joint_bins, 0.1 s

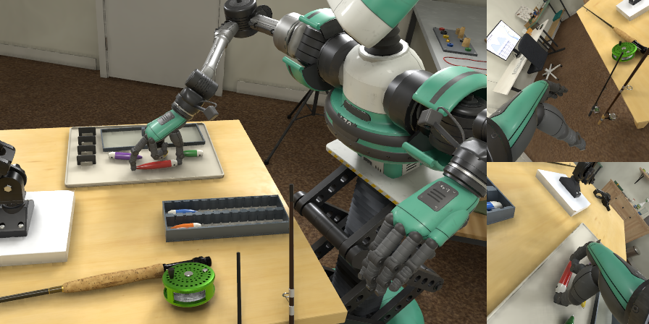R joints 123 84 -126 133 -137 55 -113, 477 -274 761, 1 0 -100, 100 -3 1, 62, tips 13 1 124, 21 42 63, 3 115 125, -10 38 59, -21 38 54. L joints 100 117 -62 134 96 -70 20, 387 400 968, 0 1 -100, -100 0 0, 96, tips 15 12 123, 21 -106 124, 4 -106 125, -13 -107 122, -28 -104 102. Torso joints 140. Base. Camera 867 733 1428, -45 -73 -52, -87 48 9

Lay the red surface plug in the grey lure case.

130 129 131 130 132 133 127 127 128 128 128 128 128 128 128 128 128 128 128 128 128 128 128 128 128 128 128 128 128 128 255 128 128 128 128 128 128 128 128 128 128 128 128 128 128 128 128 128 128 128
